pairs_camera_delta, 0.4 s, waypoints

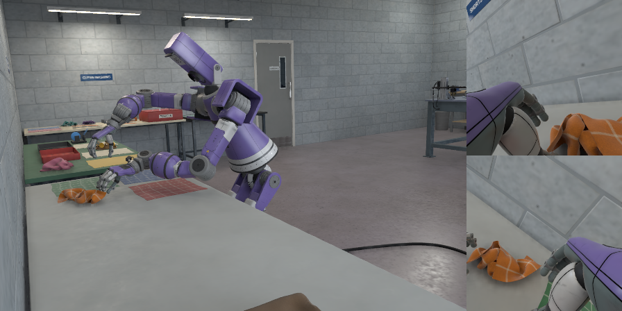R -599 -2 1744, 1 100 8, -81 6 -58, 51, tips 15 14 125, 21 80 125, 4 80 125, -13 80 121. L -542 138 1606, -53 83 -16, 30 36 89, 49, tips 15 -15 124, 21 -79 125, 4 -79 125, -13 -79 122. Base. Camera 1257, -5 -98 -18

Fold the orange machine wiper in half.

R: position x=+0 y=+0 z=+0 grip=+1 thumb thumb_x=+0 thumb_y=+1 thumb_z=+0 index index_x=+0 index_y=+0 index_z=+0 middle middle_x=+0 middle_y=-1 middle_z=+0 ring ring_x=+0 ring_y=+0 ring_z=+0 | L: position x=-8 y=+14 z=-3 rotation rx=+0.0 ry=-0.2 rz=+0.0 grip=-9 thumb thumb_x=+0 thumb_y=-3 thumb_z=+0 index index_x=+0 index_y=+2 index_z=+0 middle middle_x=+0 middle_y=+2 middle_z=+0 ring ring_x=+0 ring_y=+2 ring_z=+0 | base forward=+0 left=+0 turn_left=+0.0
